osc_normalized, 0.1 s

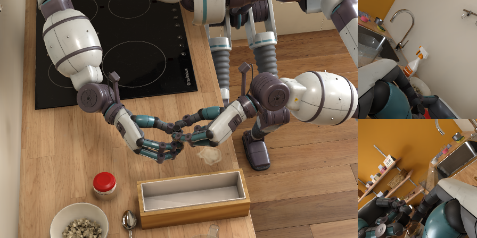R 660 -356 155, 17 96 -22, 98 -17 1, 25, tips 21 34 153, 30 78 155, 7 79 154. L 660 -343 196, -29 -89 -36, -95 31 0, 5, tips 21 -40 152, 24 -76 155, 9 -56 79. Camera 1590 -456 1418, -62 7 -78, 14 99 -2

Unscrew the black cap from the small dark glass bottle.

[0.000, 0.000, 0.000, 0.000, 0.000, 0.000, 0.84, 0.000, 0.000, 0.000, 0.000, 0.000, 0.000, 0.000, 0.000, 0.000, -0.005, 0.002, -0.004, -0.001, 0.001, 0.096, 1.00, 0.000, 0.000, 0.000, 0.000, 0.000, 0.000, 0.000, 0.000, 0.000]
